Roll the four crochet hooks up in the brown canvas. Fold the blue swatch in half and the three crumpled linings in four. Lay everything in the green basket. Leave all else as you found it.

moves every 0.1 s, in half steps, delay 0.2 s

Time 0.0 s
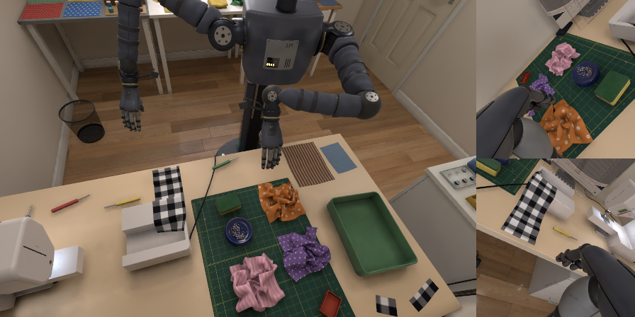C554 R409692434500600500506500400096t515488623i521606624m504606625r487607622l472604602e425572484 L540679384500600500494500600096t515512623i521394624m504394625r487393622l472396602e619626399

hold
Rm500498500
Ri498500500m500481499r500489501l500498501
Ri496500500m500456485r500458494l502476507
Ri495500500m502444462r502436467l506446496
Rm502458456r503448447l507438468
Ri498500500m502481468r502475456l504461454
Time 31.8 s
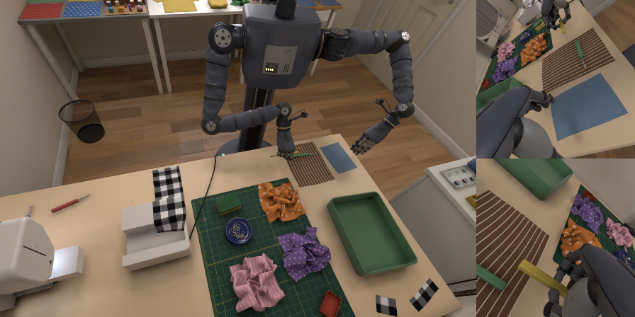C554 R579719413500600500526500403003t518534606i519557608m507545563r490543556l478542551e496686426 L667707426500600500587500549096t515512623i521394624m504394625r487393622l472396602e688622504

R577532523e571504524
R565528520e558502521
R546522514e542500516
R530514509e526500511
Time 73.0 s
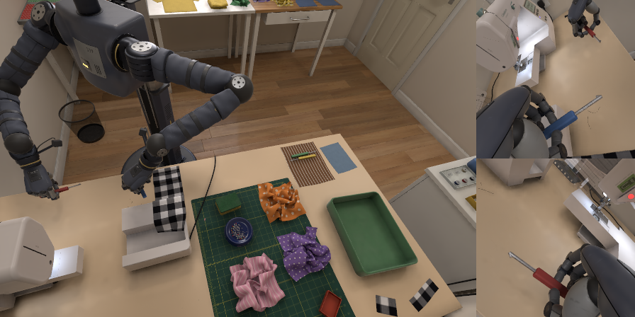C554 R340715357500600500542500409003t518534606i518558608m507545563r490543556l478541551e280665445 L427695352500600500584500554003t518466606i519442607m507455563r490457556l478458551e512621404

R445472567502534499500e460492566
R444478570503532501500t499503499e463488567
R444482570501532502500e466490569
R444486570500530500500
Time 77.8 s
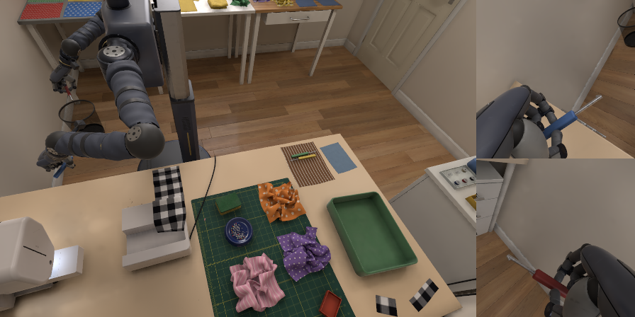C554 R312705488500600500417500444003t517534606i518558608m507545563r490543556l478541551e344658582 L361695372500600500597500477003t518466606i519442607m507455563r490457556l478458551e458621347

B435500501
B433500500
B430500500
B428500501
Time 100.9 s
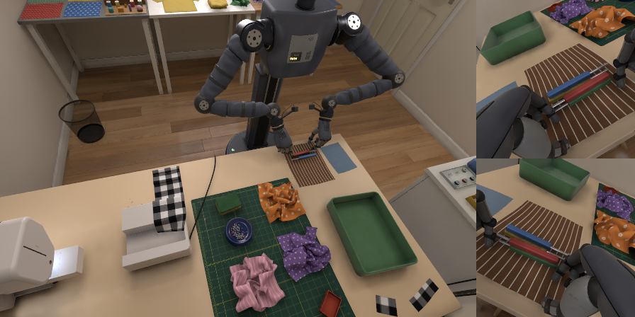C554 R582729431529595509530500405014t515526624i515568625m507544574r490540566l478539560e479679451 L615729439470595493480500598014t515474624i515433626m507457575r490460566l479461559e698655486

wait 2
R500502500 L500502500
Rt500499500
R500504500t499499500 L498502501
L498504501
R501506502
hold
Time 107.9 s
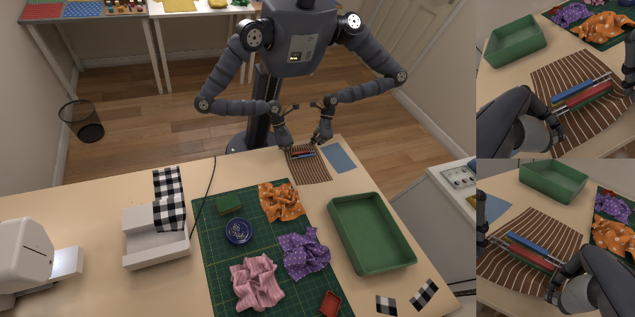C554 R582725430529595509530500405000t515536625i517550625m507544567r490541559l478540554e479678450 L615724439470595494480500598000t515461625i517450625m507456568r490459560l479460555e699653485

Lm500500503l500500502
Lr500500502
Ll500500501
hold
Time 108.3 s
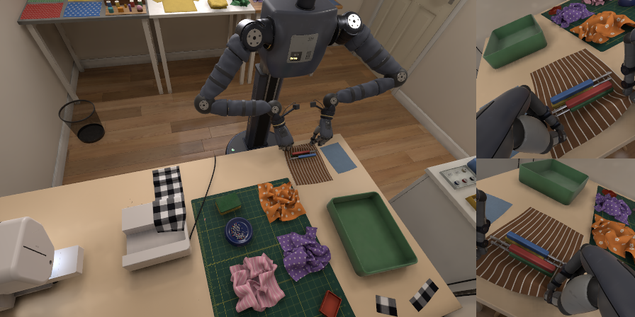C554 R582724430529595509530500405000t515536625i517550625m507544567r490542559l478540554e479678450 L615724439470595494480500598000t515461625i517450625m507457574r490460566l478461559e699653485

Lm500500501
L500502500t500498499i500497501
L496504497500496500500t500505500i499490502
L495504496t500512499i498480502
Lt500515499i498480500
Lt500511499
Li500494498
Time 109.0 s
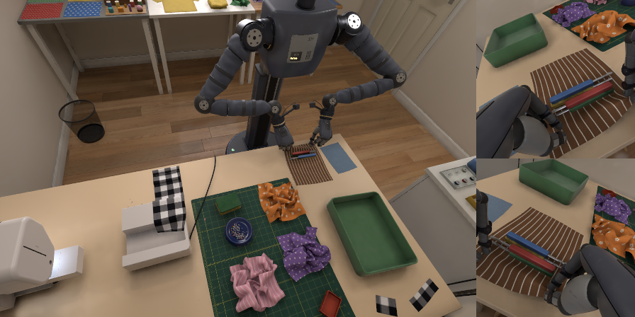C554 R582725430529595509530500405000t515536625i517550625m507544567r490542559l478540554e479678450 L614725438470595493478500598005t515468625i516440628m506457574r490460566l478461559e698654484

Lt500501500i500499498
hold
L500504500
L500512500
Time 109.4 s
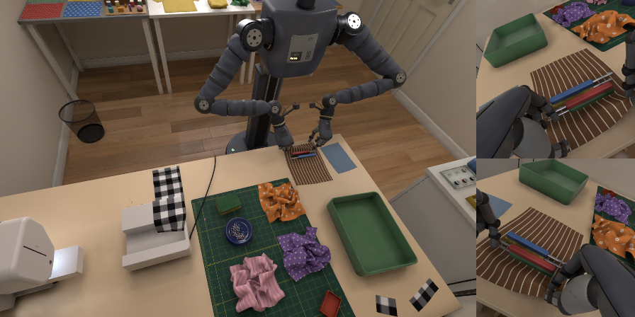C554 R582725430529595509530500405000t515536625i517550625m507544567r490542559l478540554e479678450 L614725438470595493478500598018t515476624i515430626m507457574r490460566l478461559e698654484

L501518502
L501522502
L500516500
L500508500
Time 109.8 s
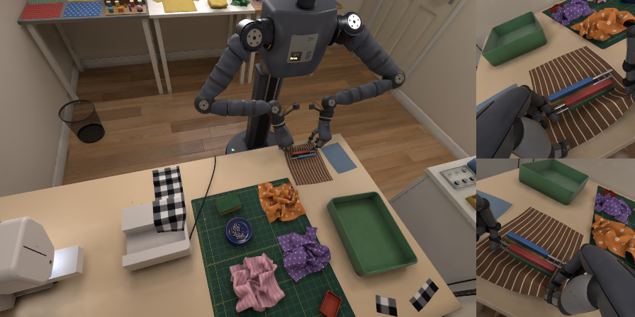C554 R582725430529595509530500405000t515536625i517550625m507544567r490542559l478540554e479678450 L614728438470595493478500598017t515476624i515430625m507457574r490460566l478461559e697656485

Lt500497500i500502500
R500500500 Lt501492499i501506499m500500497r500500498l501500499
Lt501489498i501510498r500500497l501500497
L499504498t501489498m500500497
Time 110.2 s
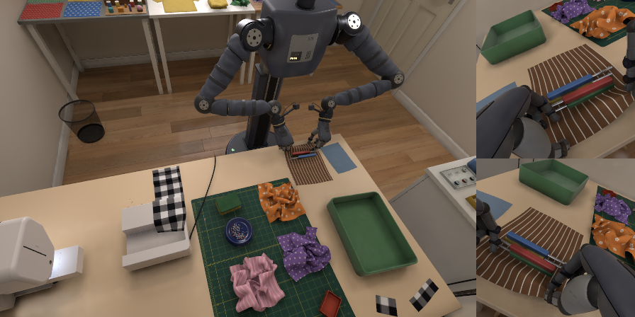C554 R582724430529595509530500405000t515536625i517550625m507544567r490542559l478540554e479678450 L614729438470595494478500598015t515474624i516432625m507457574r490460565l478461559e697656485

L499504498t500495499i500503499m500500497r500500497
Lt499500501i499499501m500500497r500500497l501500498
L502504499t499503501i499497501m500500497l500500498
Lr500499498l500499498
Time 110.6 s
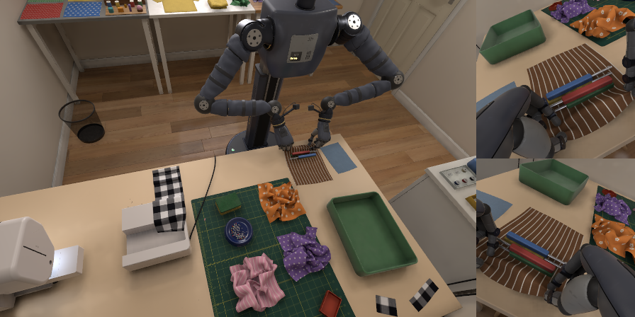C554 R582724430529595509530500405000t515536625i517550625m507544567r490542559l478540554e479678450 L614729438470595493478500598002t516465623i516439624m507457570r490460562l479461556e697657485

Lr500499500l500499500
Lt499503501i500498501m500500501r500499501
L501506502m500500502r500500502l500500502
Lt499503501m500500503r500500502
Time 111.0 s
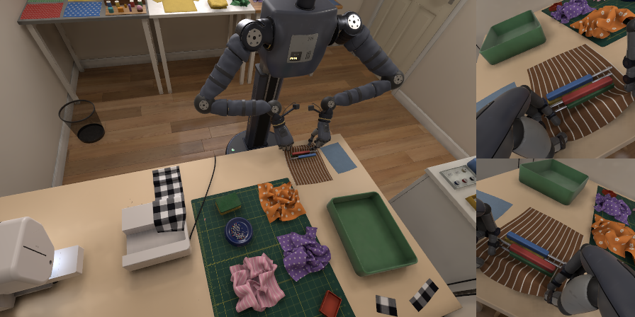C554 R582724430529595509530500405000t515536625i517550625m507544567r490542559l478540554e479678450 L614729438470595493478500598004t516466623i516438624m507457568r490459561l479460555e697657485

Ll500501502
Li499498501r500500502
Lt499504501m499500501
Lm499500501l501500501
R500500500 Lt499503501
Lm500500501
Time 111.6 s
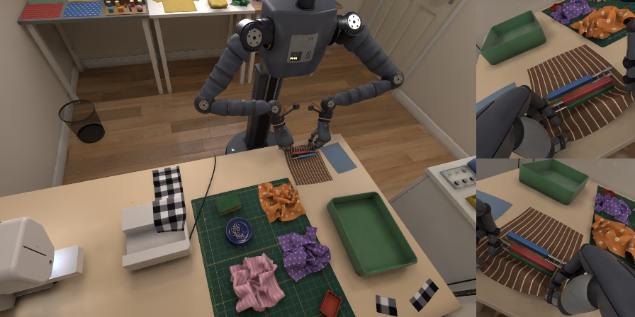C554 R582724430529595509530500405000t515536625i517550625m507544567r490542559l478540554e479678450 L614729438470595493478501598004t516466623i516438625m506457571r490459564l478461557e697657485

Lt499498500i500502499
L501506502t500494498i501506498m500499498r500500498l500500498
Lt500492498i501508498m500500497r500500497
Lm500500497l500500498
Lm500500497r500500497l501499498
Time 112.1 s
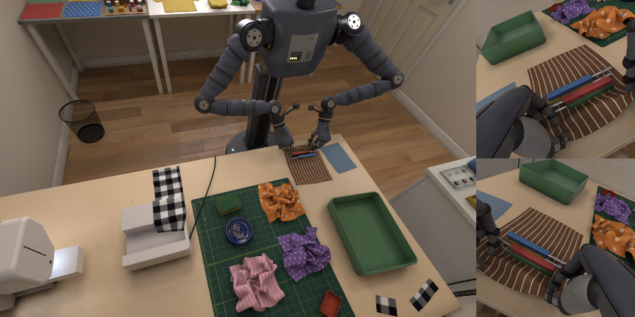C554 R582724430529595509530500405000t515536625i517550625m507544567r490542559l478540554e479678450 L614729438470595493478500598000t517464623i516441624m506456571r490459563l479461557e697657485

Lt499498500i500502500m500500497r500500497l501499498
L500504500t499498500i500502500m500500497l500499498
Lt499497499i500503499m500500497r500499497l500500498
Lt499496499i500503499m500500497l500500498
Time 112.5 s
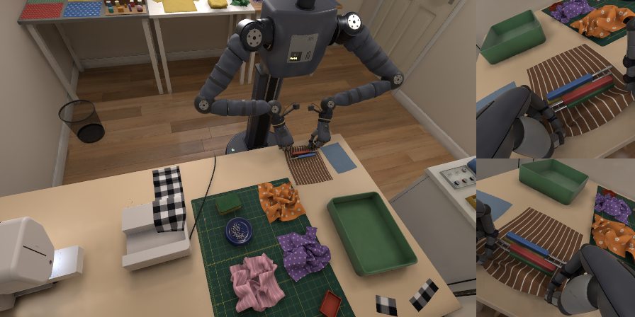C554 R582724430529595509530500405000t515536625i517550625m507544567r490542559l478540554e479678450 L614729438470595493478500598000t517459622i517445623m506457567r490459560l479460554e697657485

L500506500m500499498l500499498
Lm500499498r499499498
Li501504499
Lm500499499r499499499l500499499
hold
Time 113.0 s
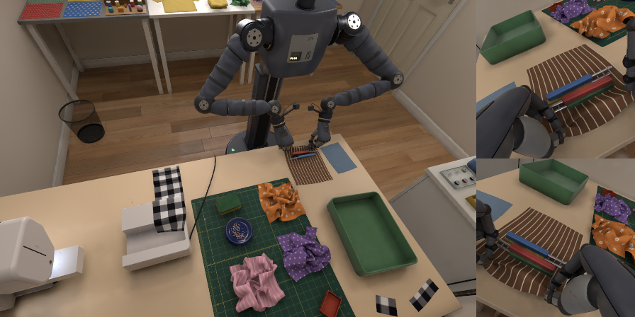C554 R582724430529595509530500405000t515536625i517550625m507544567r490542559l478540554e479678450 L614729438470595493478500598000t517459622i516445623m506456563r490458556l478459551e697657485

L500504500
hold
hold
hold
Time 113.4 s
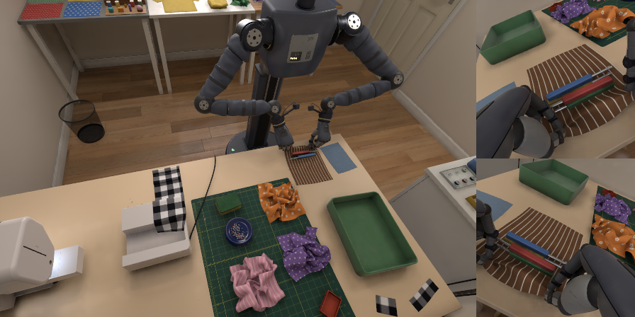C554 R582724430529595509530500405000t515536625i517550625m507544567r490542559l478540554e479678450 L614729438470595493478500598000t517459622i517446624m506455562r490457556l478458551e697657485

L501504502
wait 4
Lt499496499
hold
hold
Li500505499
hold
Lt499496499
Lt500495499i501505498
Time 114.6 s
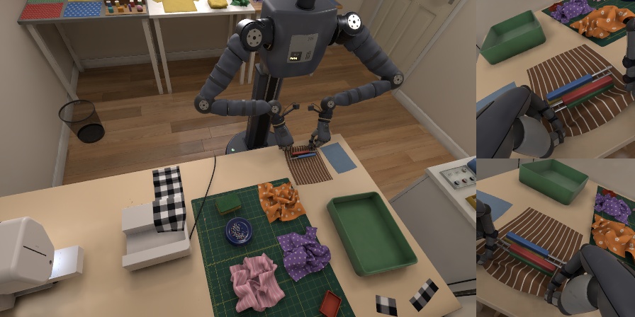C554 R582724430529595509530500405000t515536625i517550625m507544567r490542559l478540554e479678450 L614729438470595493478500598000t516459623i516446624m506455562r489457556l478458551e697657485

Lt500494499i501505498
hold
Li501506498
Lt500494498
hold
Li501507498
hold
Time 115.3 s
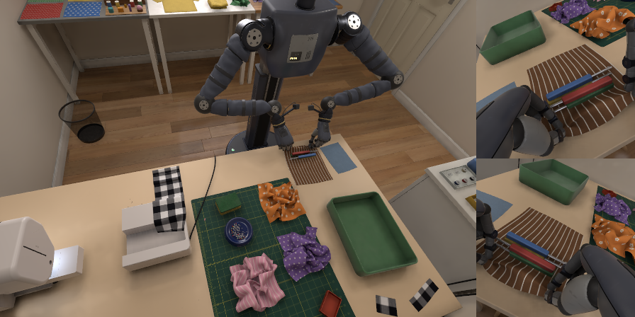C554 R582724430529595509530500405000t515536625i517550625m507544567r490542559l478540554e479678450 L614729438470595493478500598000t516458623i517446624m506455562r489457556l478458551e697657485

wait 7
Rt501511497i502491497m500500501 Lt500491497i501510496m500500501
Rt501515495i502487495m500501500 Lt501482493i503518492r500500501l500501501
Rt502517494i503485494m500501498r500501498l501501499 Lt502477489i505523488
Rt501517494m500500497l501501498
Rm500500497r500501497 Lr500499499l501500500
Rl500501498 Lm500500499
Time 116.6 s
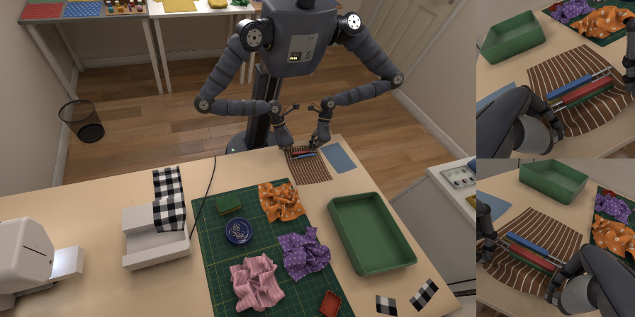C554 R582724430529595509530500405000t515537625i517550625m507545566r490542559l478541553e479678450 L614729438470595493478500598000t516455622i517448624m506455563r490457557l478459552e697657485

Rm500501498
hold
Lt502478489
Ll500500499
L502500499
L502494499
L500488500
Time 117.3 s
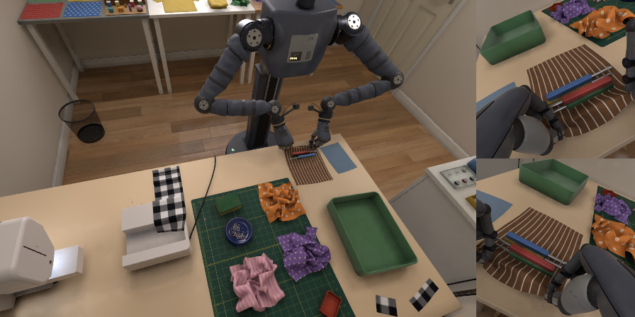C554 R582724430529595509530500405000t515537625i517550625m507545563r490543556l478542551e479678450 L614729438470595493478500598000t516456622i517447624m506455563r490457556l478459551e697657485

L500484500t502485493i503517492
L500482500t501489496i502513495l500499500
L500484500t502486494i502515493
L500490500t500500502i498501501m500502512r500503510l501503509
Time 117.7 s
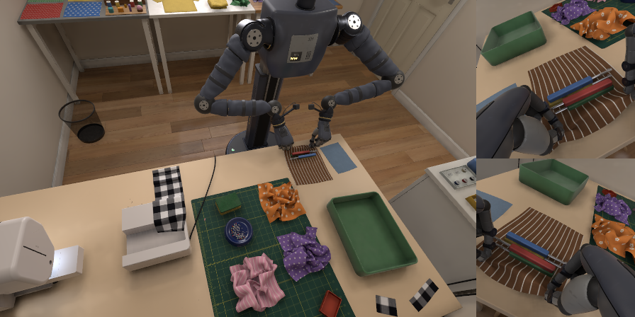C554 R582724430529595509530500405000t515537625i517550625m507545563r490543556l478542551e479678450 L614727438470595493478500598000t515456622i518447624m506455563r490457556l478459550e698656485

Lt500500502l501503509
Lt500500501i500502501
Lt501494498i501507498
L500500500m500500497r500500497l501500497
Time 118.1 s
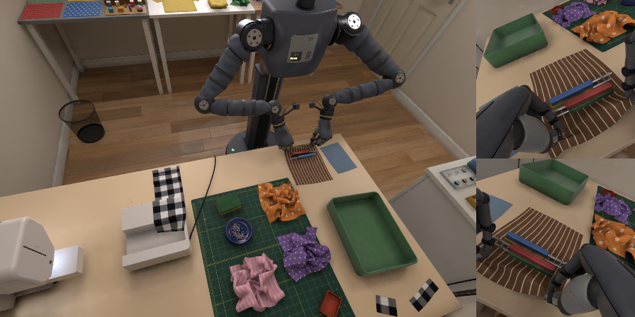C554 R582724430529595509530500405000t515537625i517550625m507545563r490543556l478542551e479678450 L614725438470595493478500598000t515458625i516445626m506457573r490460565l478461558e698655485

Ll501500497
hold
Lm500500497r500499498l500499498
Lr500499498
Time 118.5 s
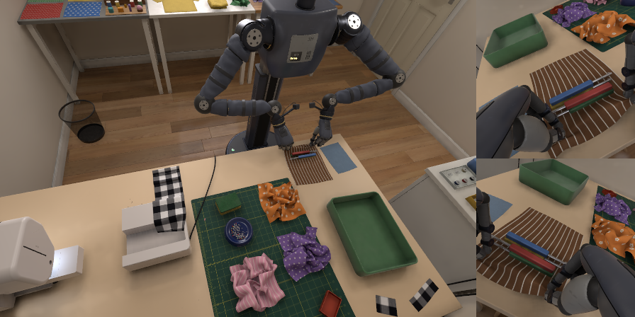C554 R582724430529595509530500405000t515537625i517550625m507545563r490543556l478542551e479678450 L614725438470595493478500598000t515457624i516446626m506457571r490460562l479461556e698655485

Lt500496498i501505498m500499498
hold
hold
Li501504499
hold
hold
hold
hold
hold
Lt501496499
hold
hold
Lt500497499
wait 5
Li500503499
hold
Lt500497498
Li501503499
hold
hold
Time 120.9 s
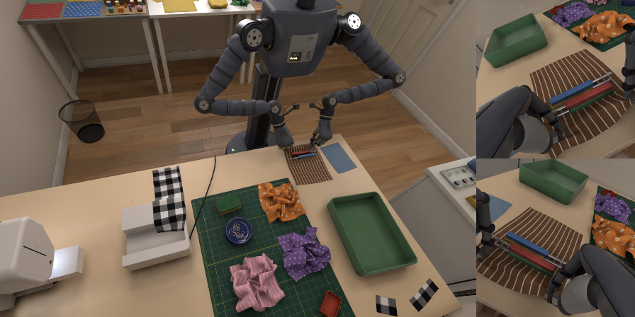C554 R582724430529595509530500405000t515537625i517550625m507545563r490543556l478542551e479678450 L614725438470595493478500598000t515458624i516446626m506456568r490459561l479460555e698655485

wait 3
Lt500498499i500502499
L501500502t500507501i499494501m500500502r500500502l500500502
L504500503t500517501i498484501m500500505r500501504l500500503
L504500503500498500500t500520500i498481500m500500505r500501505
L505498504t500515500i499486499m500501503r500501503
L505498504500498500500t500507500m500500502r500500502l500500501
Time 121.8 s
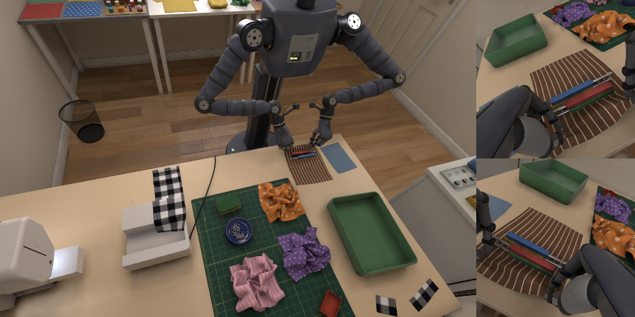C554 R582724430529595509530500405000t515537625i517550625m507545563r490543556l478542551e479678450 L615725438470595493478500598006t515468624i516437627m506456572r490460564l478460557e698655486

L506500503500498500500i500498500
L506500503500498500500
L506500503500498500500t500499500i499501500l501501501
L506500503500498500500
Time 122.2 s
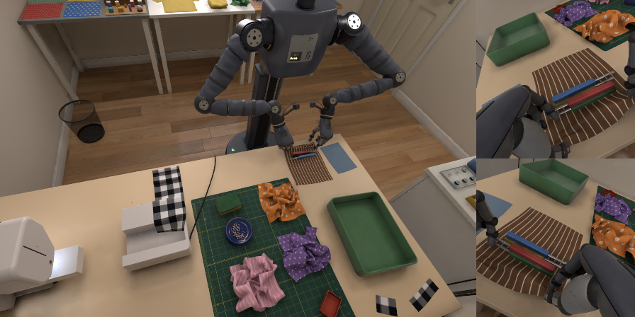C554 R582724430529595509530500405000t515537625i517550625m507545563r490543556l478542551e479678450 L616725439470595493476500597022t515479624i515427626m506456574r490460566l478460558e699655487

L505500504i500501500
L504498503
L504500503500498500500
Li500501500
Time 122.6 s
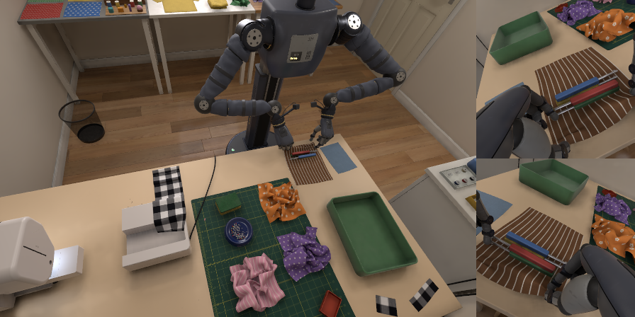C554 R582724430529595509530500405000t515537625i517550625m507545563r490543556l478542551e479678450 L617725440470595492475500597021t515478624i515428626m507456575r490460566l479461559e700655488

hold
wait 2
L500502500
L500510500
L500514500
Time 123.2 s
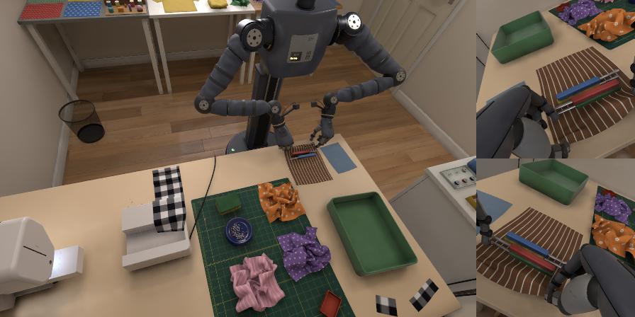C554 R582724430529595509530500405000t515537625i517550625m507545563r490543556l478542551e479678450 L617725440470595492475500597020t515478624i515428626m507456575r490460566l479461559e700655489

L501514502
L501510502
L503502501
hold
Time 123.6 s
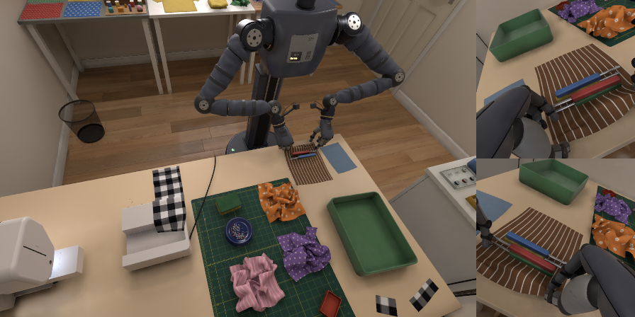C554 R582724430529595509530500405000t515537625i517550625m507545563r490543556l478542551e479678450 L617728440470595492475500597020t515478624i515428626m507456575r490460566l479461559e699656489

L500500500
L497504499
hold
L500502500
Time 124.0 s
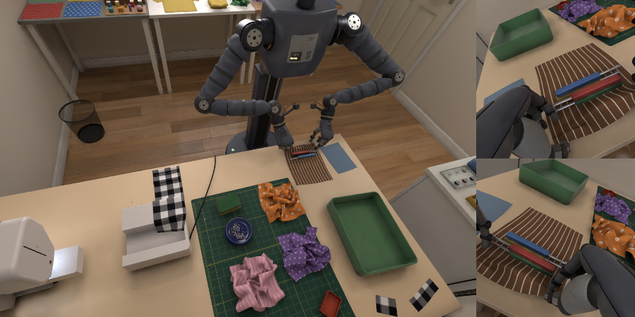C554 R582724430529595509530500405000t515537625i517550625m507545563r490543556l478542551e479678450 L617728440470595492475500597020t515478624i515428626m507456575r490460566l479461559e699656489

L500502500
hold
hold
hold
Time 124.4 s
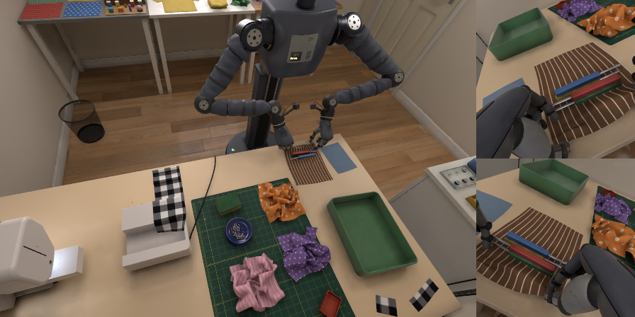C554 R582724430529595509530500405000t515537625i517550625m507545563r490543556l478542551e479678450 L617728440470595492475500597020t515478624i515428626m507456575r490460566l479461559e699656489

hold
Lt500496500i500505500
hold
Li500506500
Lt500497501i500506500
Lt500497501i500506500
Lt500496500i500506500
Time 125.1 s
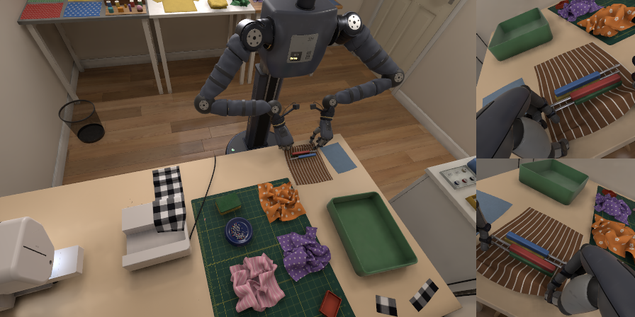C554 R582724430529595509530500405000t515537625i517550625m507545563r490543556l478542551e479678450 L617728440470595492475500597013t515474624i515435626m507456575r490460566l479461559e699656489

Lt500494500i501506500
Lt500494500i501506500
Lt500495500i501507500
Lt500494500i501507500
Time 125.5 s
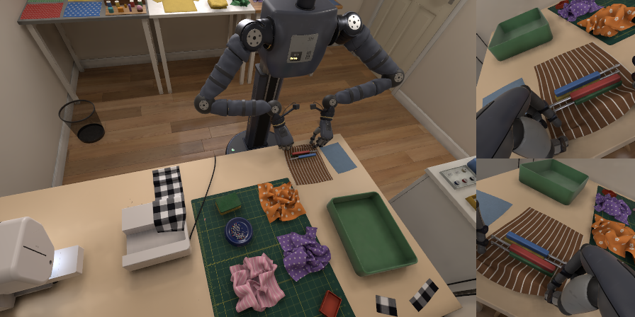C554 R582724430529595509530500405000t515537625i517550625m507545563r490543556l478542551e479678450 L617728440470595492475500597004t515468625i516442626m507456575r490460566l479461559e699656489

Lt500494500i501507499
L500502500t500494500i501507498
L498504501t500494499
L498504501t500492499
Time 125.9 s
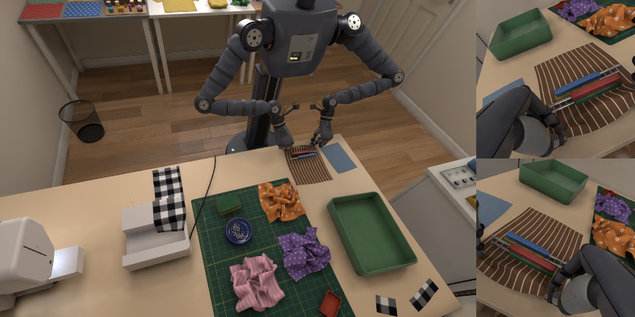C554 R582724430529595509530500405000t515537625i517550625m507545563r490543556l478542551e479678450 L617728440470595492475500597000t515463625i517448626m507456575r490460566l479461559e699656489

L498504501i500502499
Lt501491497i501507498m500500499r500500499
Lt502487495i502512496m500500497r500500497l500500498
Lt502486495i502514495l501500497
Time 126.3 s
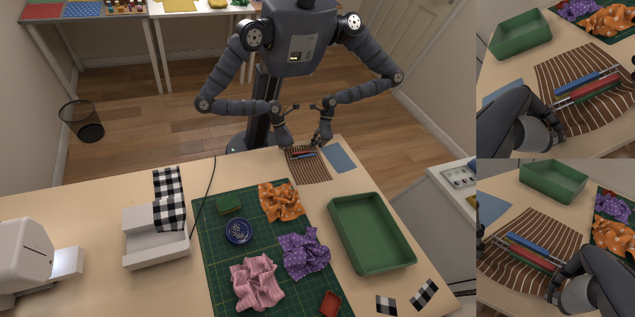C554 R582724430529595509530500405000t515537625i517550625m507545563r490543556l478542551e479678450 L617728440470595492475500597000t514461626i516447626m506456575r490460566l479461559e699657489

Lm500500497r500500497
Lm500500497r500500497l501499497
Lm500500497r500500497
Lm500500497r500500497l500500498
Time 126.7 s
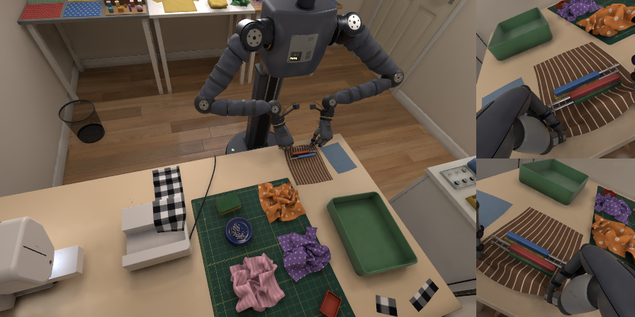C554 R582724430529595509530500405000t515537625i517550625m507545563r490543556l478542551e479678450 L617729440470595492475500597000t514462625i517449626m507456571r490460563l479461556e699657489

Lm500500497r500500497l500500498
Lm500500497l500500498
Lm500500497r500499497l500499498
Lm500500497l500499498
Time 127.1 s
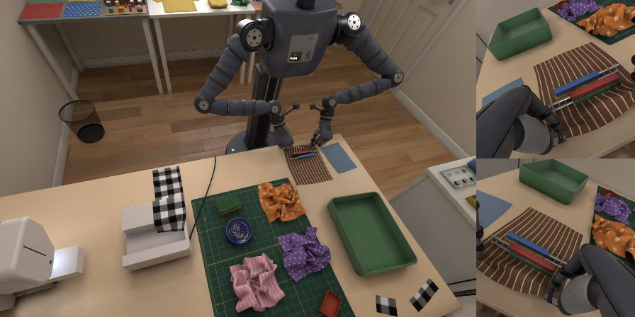C554 R582724430529595509530500405000t515537625i517550625m507545563r490543556l478542551e479678450 L617729440470595492475500597000t514462625i517449625m507456567r490460559l479460553e699657489

Lm500500497
Lm500499498r500499499l500499499
hold
Lr499499499
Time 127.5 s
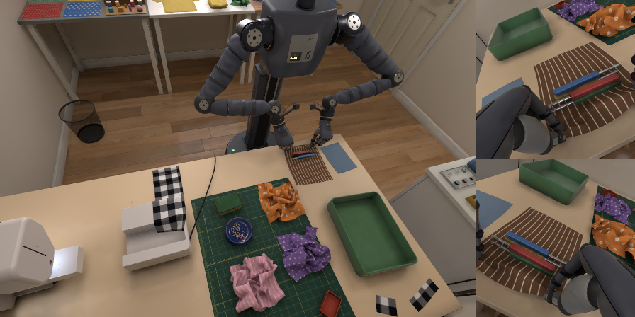C554 R582724430529595509530500405000t515537625i517550625m507545563r490543556l478542551e479678450 L617729440470595492475500597000t514462625i517449625m507455563r490459557l478458551e699657489

Lr499499499
hold
Lr500498499
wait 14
L499502498
L501498497
L501492497
L501488497t502487496i502510496
L499486498t501490497i501507498r500500501
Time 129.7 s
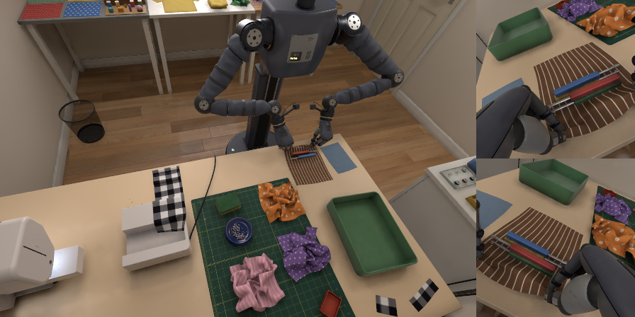C554 R582725430529595509530500405000t515537625i517550625m507545563r490543556l478542551e479678450 L617728440470595492475500597000t514462625i517449625m507455563r490457556l478458551e699657489

L499484498t501492497i501506498m500501502r500501502l500500501
L501486497m500501503r500501503l501501502
L501492497t501492498
Li501506498m500500502r500501502l501501502
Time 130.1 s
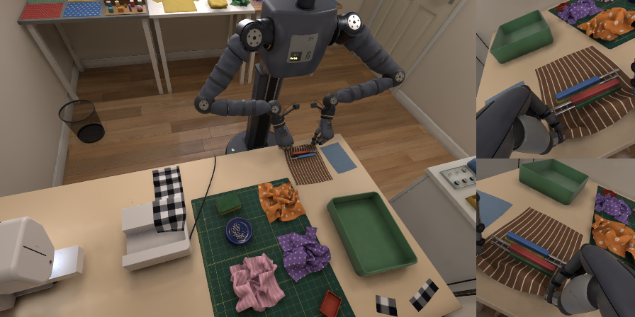C554 R582724430529595509530500405000t515537625i517550625m507545563r490543556l478542551e479678450 L617725439470595492475500597000t514459624i517449625m507456565r490458558l478459552e699655489

Lt501492498i501507498l500500501
Lt502491497i502509497m500500499r500500499l500499500
Lt502491497l500499499
Lt502492498i501506498m500500499l500500499
Li500506498m500500501r500500501l500501501
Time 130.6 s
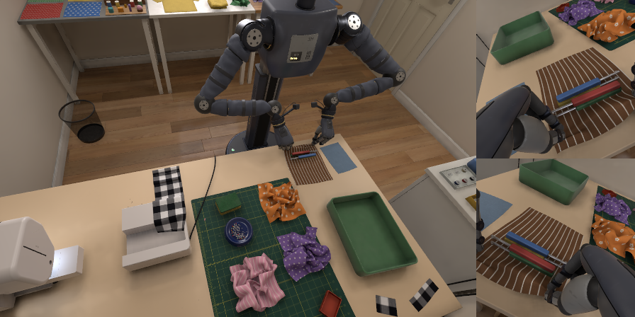C554 R582724430529595509530500405000t515537625i517550625m507545563r490543556l478542551e479678450 L617725439470595492475500597000t514460625i517450625m507456566r490458559l478459553e699655489

Lt501494499i500504499m500500502
Lt501496499i500501500m500500504r500501503l501501503
Lt501496499m500500504r500501504l501501503
Lt501496498m500500504l501501503
Lt501496498i501504499
Lt501498498i501502499l500500501
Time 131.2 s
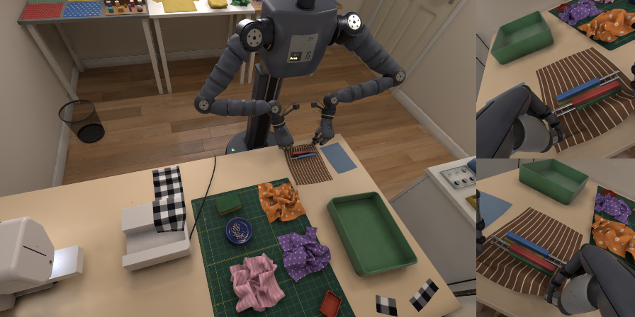C554 R582724430529595509530500405000t515537625i517550625m507545563r490543556l478542551e479678450 L617725439470595492475500597000t514459625i517448626m507456570r490459562l479461557e699655489

Lt500507500i499492501m500500502r500500502l500500501
Lt500516500i498482500m500500503l500500502
L500500500502500499500t500517500i497477501r500500502
L500500500503500501500t501513500
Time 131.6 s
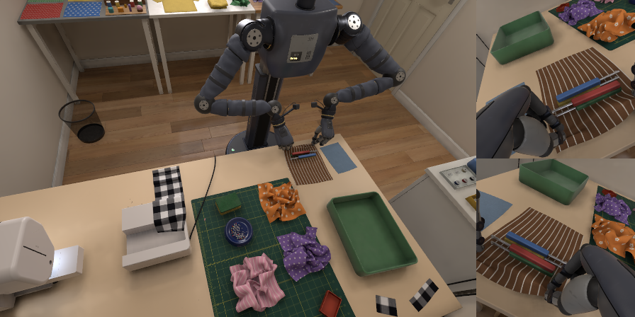C554 R582724430529595509530500405000t515537625i517550625m507545563r490543556l478542551e479678450 L617725439470595492475500597001t514465624i516443627m507456573r490459564l479461558e699655489

L500502500i499493499r500501501
L500502500503500501500t500501500
L498502501i500501499
hold
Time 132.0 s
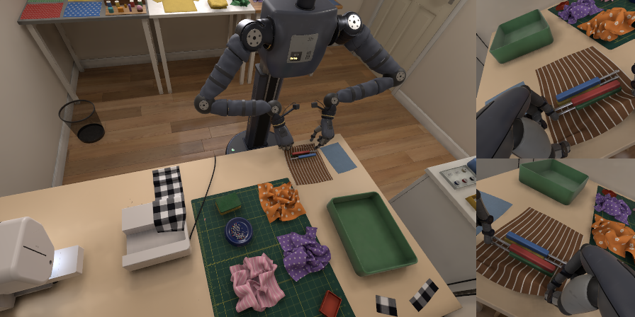C554 R582724430529595509530500405000t515537625i517550625m507545563r490543556l478542551e479678450 L617725439470595494475498597021t515478624i515428626m507456574r490460566l479461559e700655488

L498502501503500501500
hold
L500500500
hold
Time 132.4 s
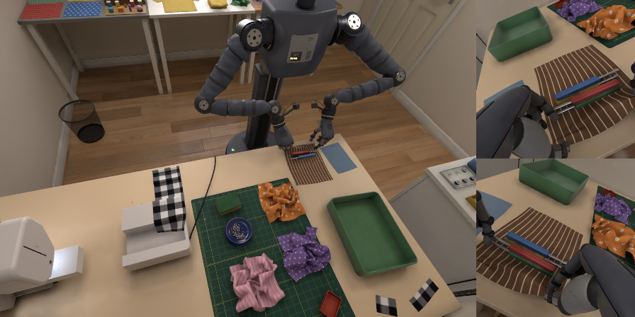C554 R582724430529595509530500405000t515537625i517550625m507545563r490543556l478542551e479678450 L617725439469595495475497597020t515477624i515428625m507456574r490460566l479461559e699655488

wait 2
L500508500
L500518500
L500522500
L500520500
hold
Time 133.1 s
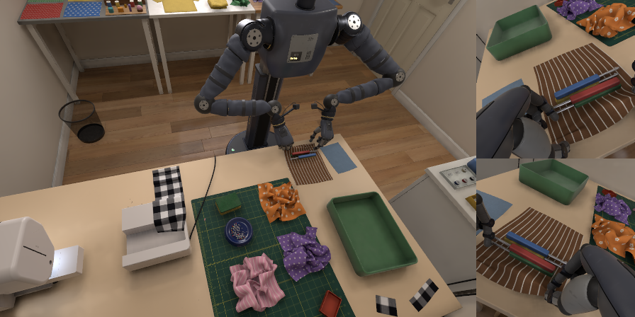C554 R582724430529595509530500405000t515537625i517550625m507545563r490543556l478542551e479678450 L617728439469595495475497597020t515477624i515428625m507456574r490460566l479461559e699656488

L499508503
L499508503
Li500500501
hold
